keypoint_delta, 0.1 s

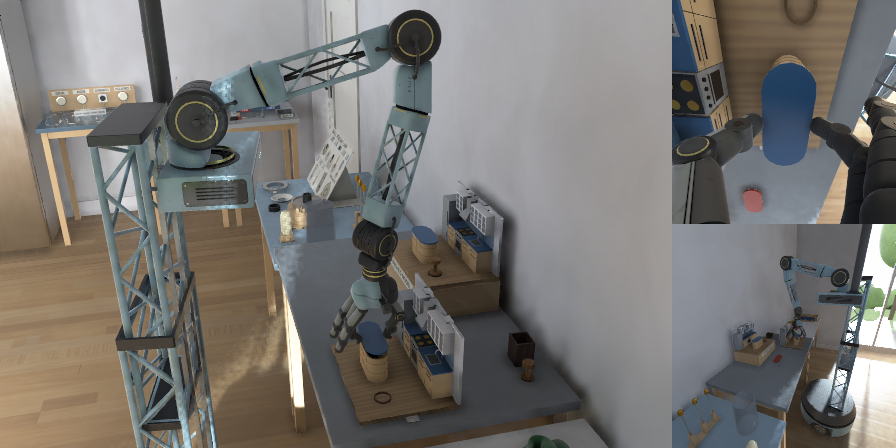R 65 929 1428, -2 100 8, -98 0 -22, 54, tips 0 -36 176, 30 98 175, 0 41 178, -30 98 175. Base. Camera 1046, -1 40 92, 100 3 0

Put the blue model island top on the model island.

R500501501484500495513499502t500507498i500500500m500488498r500500500 B500500500
